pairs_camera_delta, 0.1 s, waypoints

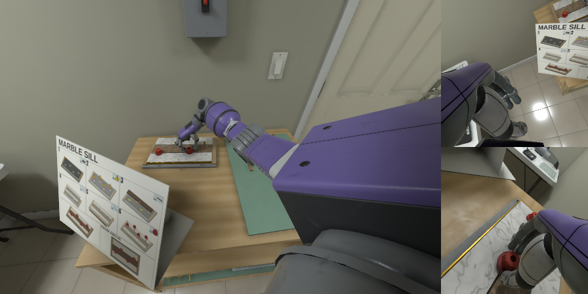R -149 6 723, 1 75 66, -98 13 -14, 35, tips 15 22 124, 24 72 126, 6 72 126, -10 40 66. L -557 12 34, 14 94 30, 30 25 -92, 30, tips 15 -24 125, 23 -69 125, 6 -69 125, -10 -40 66. Base. Head -49 41. Camera 534, 0 -75 -66

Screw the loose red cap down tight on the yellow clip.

R: position x=+0 y=+2 z=+1 rotation rx=-0.1 ry=+0.6 rz=+0.5 grip=-17 thumb thumb_x=+0 thumb_y=+7 thumb_z=+0 index index_x=+0 index_y=-7 index_z=+0 middle middle_x=+0 middle_y=-6 middle_z=+0 ring ring_x=+0 ring_y=+0 ring_z=+0 | L: position x=-1 y=+0 z=+0 rotation rx=-0.1 ry=+0.2 rz=-0.1 grip=+1 thumb thumb_x=+0 thumb_y=+0 thumb_z=+0 middle middle_x=+0 middle_y=+0 middle_z=+1 ring ring_x=+0 ring_y=+0 ring_z=+0 | base forward=+0 left=+0 turn_left=+0.0 | head pan=+0.2 tilt=+0.0
